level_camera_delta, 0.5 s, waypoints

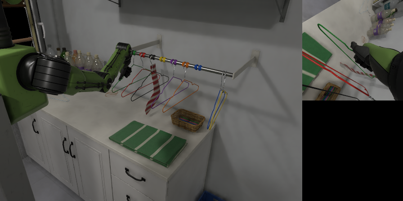R -108 523 1299, 58 81 10, -66 40 64, 0, tips 54 100 78, 23 46 56, 5 45 54, -12 42 47. Base. Camera 1733, 1 46 89, 100 -2 0

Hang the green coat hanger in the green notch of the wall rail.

R500511500500500500500t500500500i500502500m500502499r500502500 B500500500
